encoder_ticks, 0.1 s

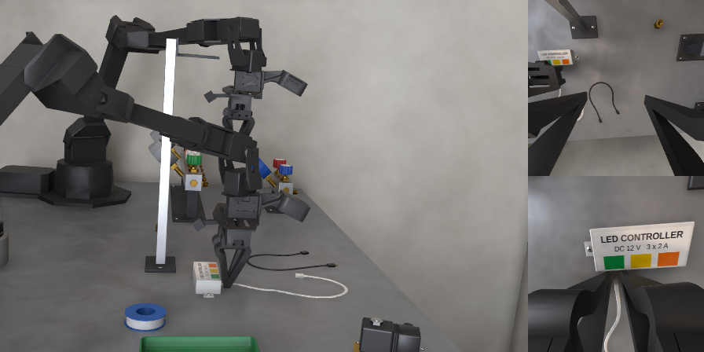R joints 50 44 62 0 74 44, 405 -54 18, 0 0 -100, -11 99 0, 9. L joints 46 29 54 -2 98 47, 403 122 195, 0 4 -100, -2 100 4, 66. Camera 392 -953 361, 6 98 -19, 100 -4 8
2622,2549,2750,2045,2893,2548,9,2573,2374,2668,2028,3168,2581,66

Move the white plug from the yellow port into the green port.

2622,2548,2750,2045,2893,2548,0,2572,2377,2655,2028,3176,2578,58
